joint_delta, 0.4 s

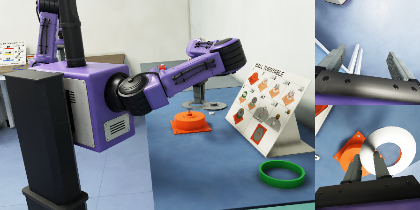R joints 117 46 68 102 -40 -103 -17, 500 -194 1008, 0 0 -100, -98 -18 0, 30. L joints 170 -9 -48 105 40 -89 -24, 357 473 1159, 0 0 -100, 0 100 0, 94. Torso joints 730. Base. Camera -579 -850 1385, 74 61 -30, 62 -78 -7

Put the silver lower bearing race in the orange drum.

R462300523264550485472470 B500500500
